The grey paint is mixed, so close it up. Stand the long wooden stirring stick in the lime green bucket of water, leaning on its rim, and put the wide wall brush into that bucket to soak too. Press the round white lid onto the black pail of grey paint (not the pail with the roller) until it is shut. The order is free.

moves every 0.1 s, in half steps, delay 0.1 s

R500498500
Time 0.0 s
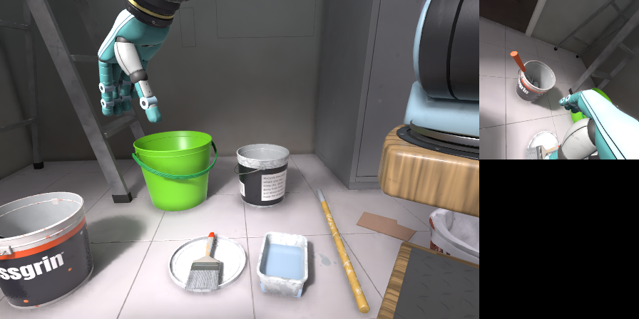C520 R456518346500600500421500561096t515488623i521606624m504606625r487607622l472604602e533393302

R500502500e498506499
R500516500e497520496
R500536500e496536500
R500554500e492548507
R499564502e489554514
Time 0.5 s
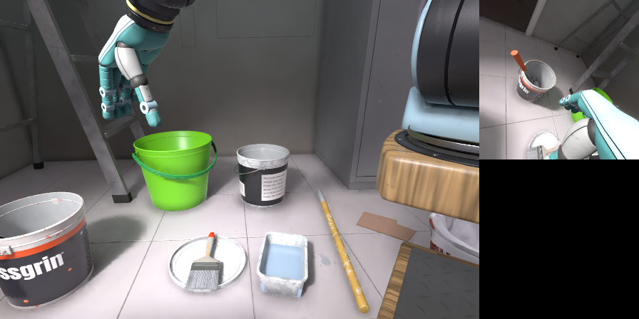C520 R455521346500600500421500561096t515488623i521606624m504606625r487607622l472604602e532396302

R500562500e491554509
R503554499e496554498
R504538497e507552477
Re508536475
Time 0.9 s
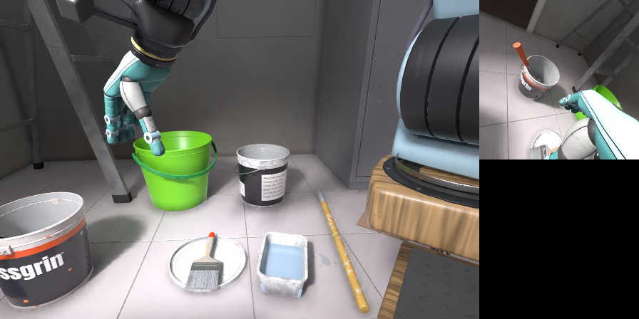C520 R455532346500600500421500561096t515488623i521606624m504606625r487607622l472604602e531405303

hold
hold
hold
hold
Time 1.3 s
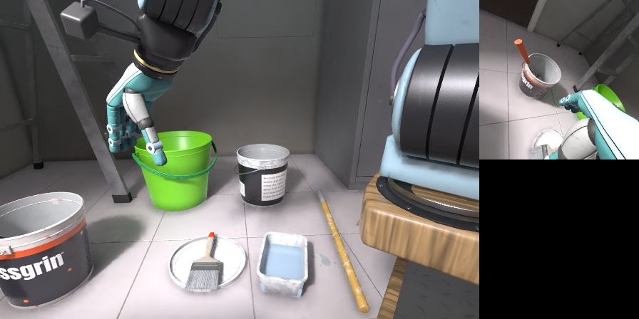C520 R456534346500600500421500561096t515488623i521606624m504606625r487607622l472604602e532409300

hold
Rr500497501
Ri501500500m501500500r500476499l501488505
Ri502500500m502500500r501442481l505457504
Rr502439455l507437481
Ri502500500r503460449l506449455
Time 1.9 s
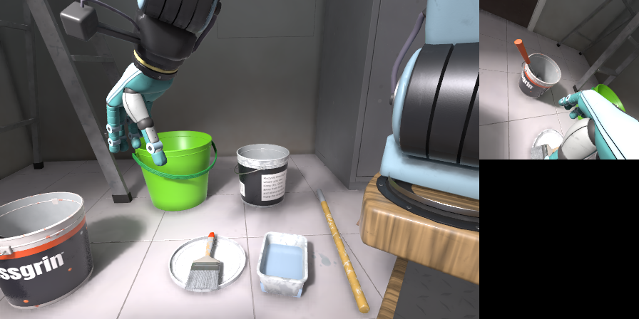C520 R456534346500600500421500561096t515488623i522605624m505606625r487580620l473589608e532409300

Rl502476457
Rr501499487l500498476
Rl501500494
R499498502498500499500t500502501i500495501m500498500r500500496l501500496
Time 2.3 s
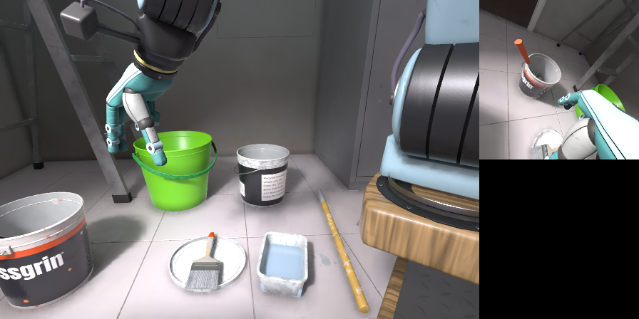C520 R456534346500600500421500561096t515488623i524605624m506606625r490540570l478539564e532409300

R489500508493498492500t500506501i500491501m500494500
R479502521486494484500t500509501i500489501m500491500
R470510539479490474500t500510501i500489500m500489500
R470520557476488472500t500510500i500490500m500489500
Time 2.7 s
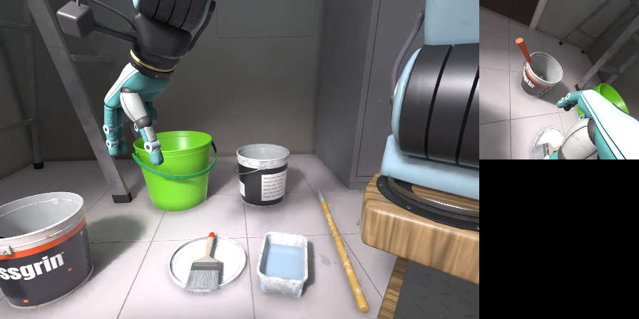C520 R454535347504600496420505560090t515493624i524596626m506601625r490540566l479539560e528411298

R477534574475486474500t500511500i500489500m500489500e378542532
R485546586475486479500t500511500i500489500m500489500e377548556
R495556596478484487500t500511500i500489500m501489500e386550578
R506566605481484493500t500512500i500496500m501489500e403552602
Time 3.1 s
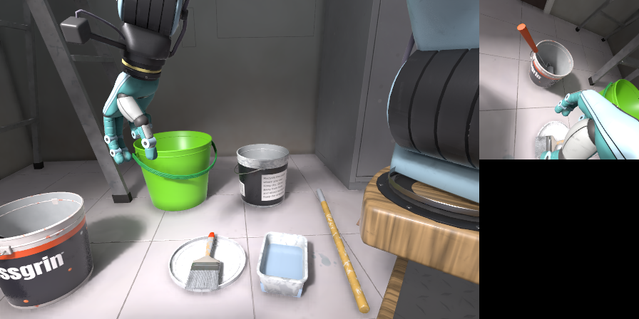C520 R451540357520597483418526552064t515506624i524583626m506587625r490540566l479539560e509417302

R518570609487484500500i500496500m500495500e422550618
R524574610488486505500t500503500m500495500e437550625
R530578606491486509500t500498500i500499500m500499500e448552628
R533584601492484512500t500505499i500496499m500495499r500501499l500500499e456558630
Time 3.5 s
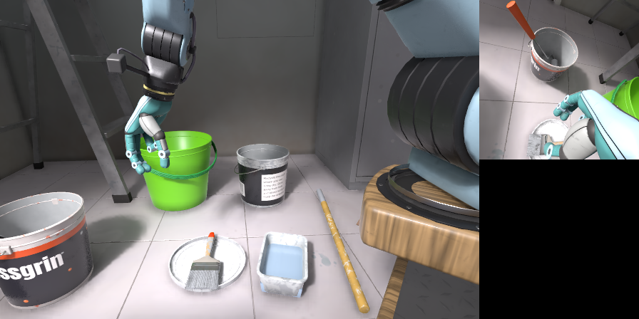C520 R452551375525594476415533541045t515517624i524577626m506578625r490540566l479539560e494426319

R537590594495482515500t499500500i500499500m500499500r500501500e464564629
R538596586494480517500t500501500i500499500
R542602578496480518500t500500501
R544606570495478520500t500501500
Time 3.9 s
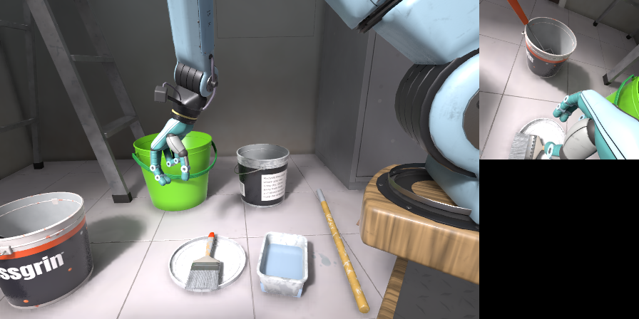C520 R458566391520594474409528531042t515518624i524575625m506575625r490541566l479539559e487436341

R546610560497476521500t500501500e489596628
R545612553498474523500e494604626
R545614544498474523500e501610621
R545610540497476525500e511610614
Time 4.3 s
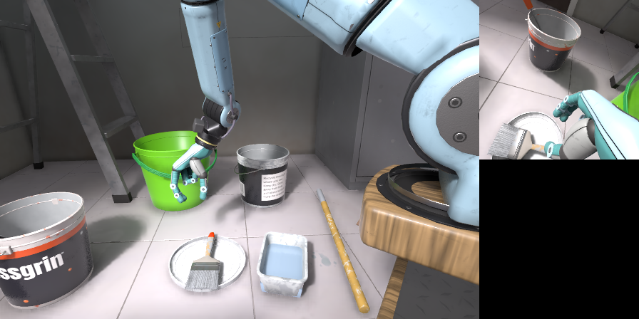C520 R465585402513596474403518517042t515518624i524575625m506576625r490541566l479539559e485452363

R540596528498480521500
R530574521498484517500
R517544511499490511500
R509520504
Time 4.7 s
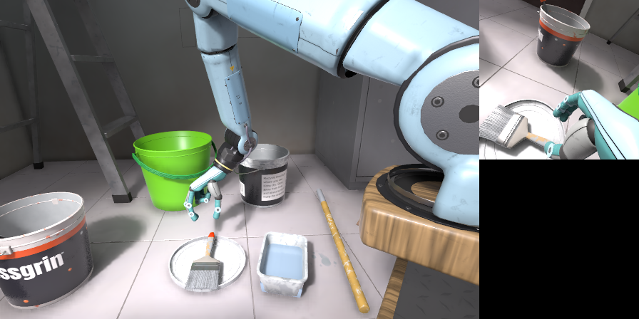C520 R471603407504596473400505504042t515518624i524575625m506576625r490541566l479539559e487468380

R502504501501498503500
hold
hold
hold
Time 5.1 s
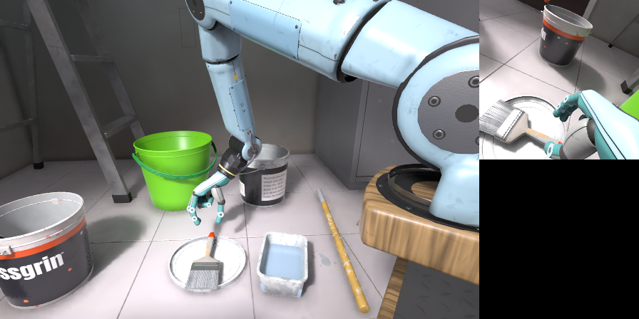C520 R472605408502596473400503502042t515518624i524575625m506576625r490541566l479539559e488472383

hold
hold
R501496498
hold
hold
R500496500
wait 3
R500526500
R500554500t500506499i500497499m500497499r500500499
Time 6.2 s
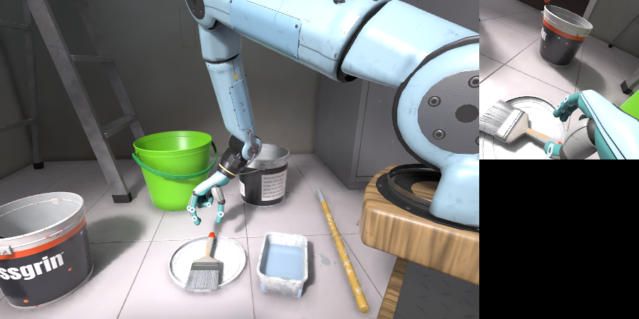C520 R472605408502596473400503502042t515518624i524575625m506576625r490541566l479539559e488471383

R501578498t500501500i500498500m500499500r500499500
R501578498t500505500i500498500m500498500e489574523
R501566498t501510498i499495499m500495499r500500498l500501498
R501554498t500499500i500501500m500499500r499500500l500500501
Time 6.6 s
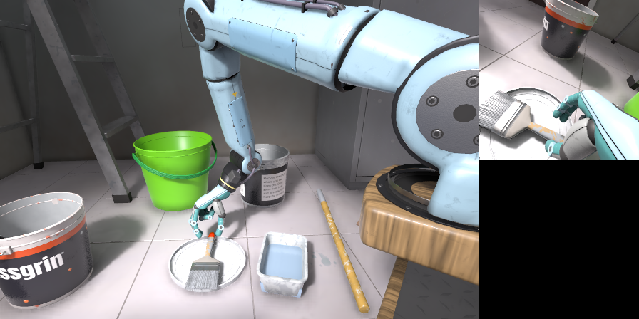C520 R472617408503596473400503502036t515522624i524573625m506574625r490540566l479539559e487480387

R500544500i500501500l500500501
R500538500r500500501
R500524500
hold
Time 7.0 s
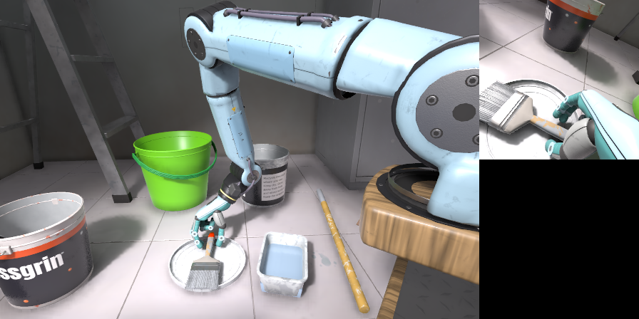C520 R472626408503596473400503501037t515521624i524573625m506573625r490540566l478539560e486488389

hold
Rt500502500m500499500
Rt500505500i500496500m500495500
hold
Rt500504500m500495500
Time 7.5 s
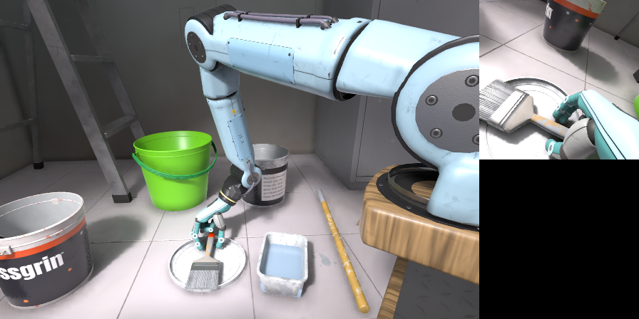C520 R472626408502596473400503502032t515523624i524571625m506570625r490540566l478539560e486490389

Rt500504500i500496500m500495500
Ri500496500m500495500
Rt500504500m500495500
Rt500504500i500496500m500495500
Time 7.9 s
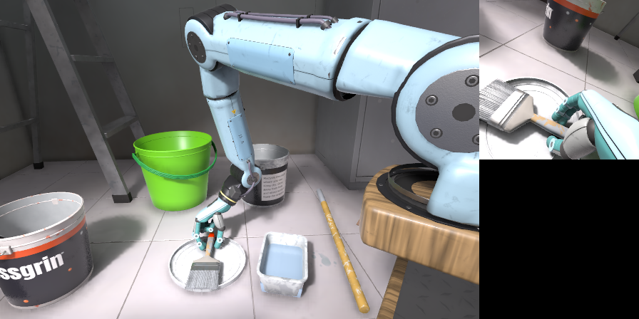C520 R472626408502596473400503502023t515527624i524566625m506564625r490540566l478539560e486490389

Rt500504500i500496500m500495500
Rt500504500m500495500
Rt500499500i500496500m499500500
Ri500496501m500501500
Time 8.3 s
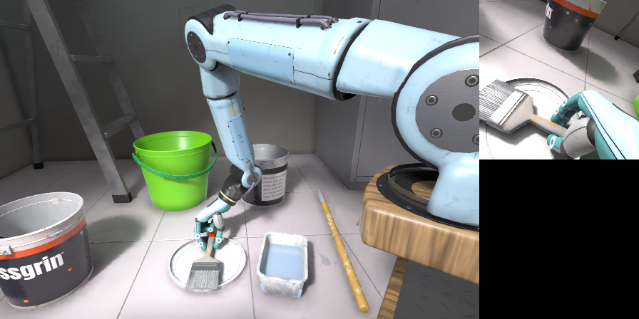C520 R472626408502596473400503502016t515530625i524562625m507561626r490540566l478539560e486490389

Ri500496500
Rt500507498i500499499m500496498
Rt501520494i499494497m499490496r500500498l500501498
Rt503530489i498489495m499486494r500500497l501500497
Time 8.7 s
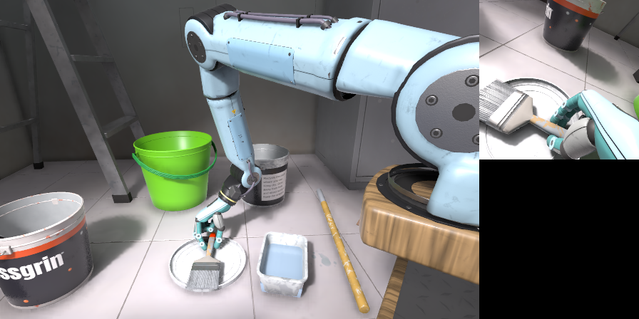C520 R472626408502596473400503502016t515529624i524560625m506560625r490540566l478539560e486490389

Rt504531487i497486494m499485493l501501497
Rt504529488r500500497l501501497
Rr500500497
Rl500500498
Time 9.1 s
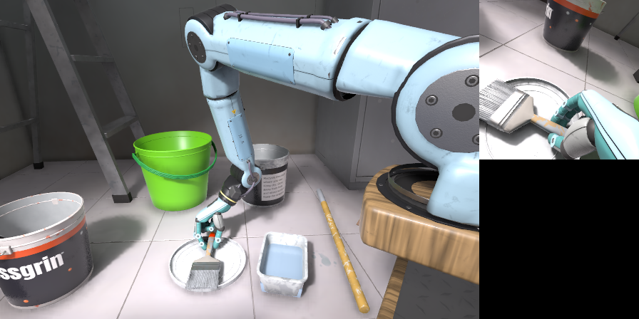C520 R472626408502596473400503502012t515532624i523560625m506560625r490540562l479540556e486490389

Rr500500497l500500498
hold
Rt503529488r500501497l500501498
R499484502500502500500
R497456505500504500500
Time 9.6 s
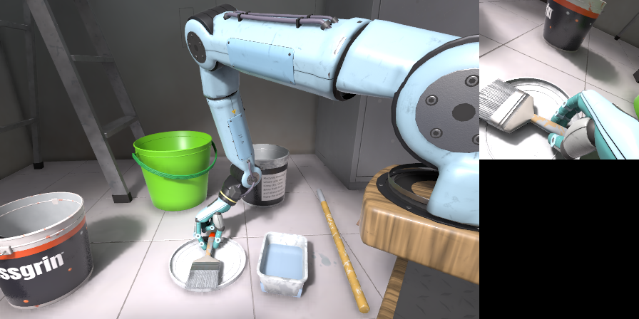C520 R472626408502596473400503502012t515532624i523560625m505560625r490541558l479541553e486490389

R495422515499508497500r499501498l500501498
R489394528498516495500e502414468
R483380539497522492500
R478374545497526492500r500502499
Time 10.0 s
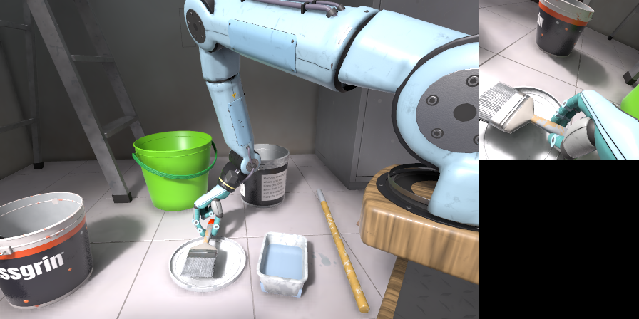C520 R471614411503596473400505507012t515532624i522560625m505559625r490541556l478542551e487481387

R477374551500528491500
R475376555500530491500e511414454
R476378557500530491500e507422450
R475378559500532491500e504434451
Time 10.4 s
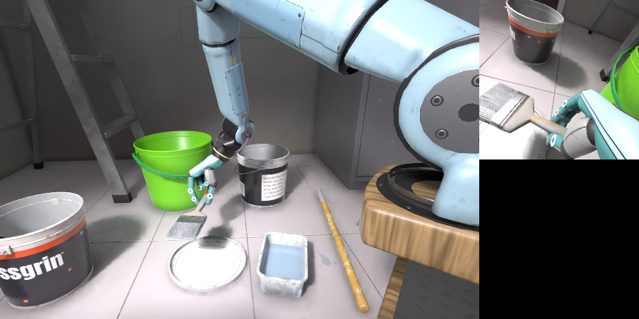C520 R467593419503596472403510524012t515532624i522560625m505559625r490543556l478542551e489465379

R474380563500532491500
R471382568501534489500
R470388575502536487500
R469394581503538488500
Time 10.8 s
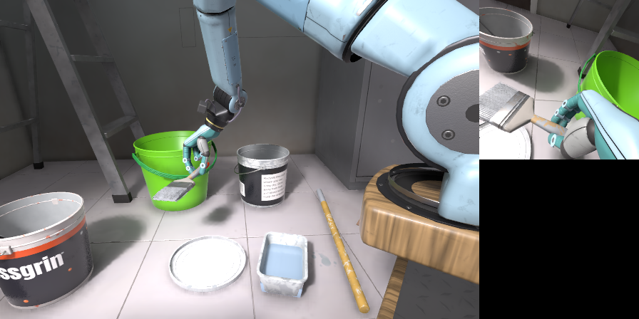C520 R463574430503596471410515542012t515532624i522560625m505559625r490543556l478542551e489454371

R466404588506538487500e480494468
R464414596509540487500e469512476
R461432603511540486500e459536489
R461452612514540485500
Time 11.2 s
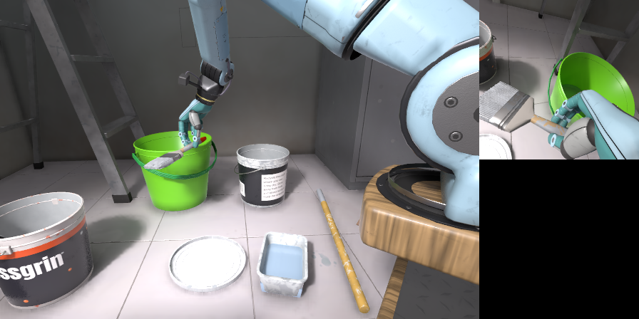C520 R457558446504596474424520561012t515532624i522560625m505559625r490543556l478542551e487451366

R462470619517540484500
R460476623519540485500
R464476625520540486500
R465474626524538487500e467604535
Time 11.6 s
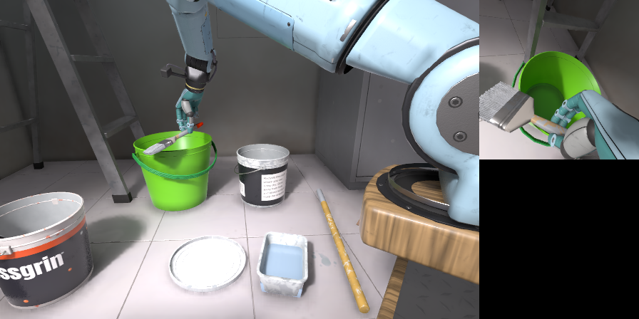C520 R451553466508598481442520579012t515532624i522560625m505559625r490543556l478542551e480462367

R469472623527536486500t502528488
R471470619529534487500
R476470604525528490500
R484474583521522493500
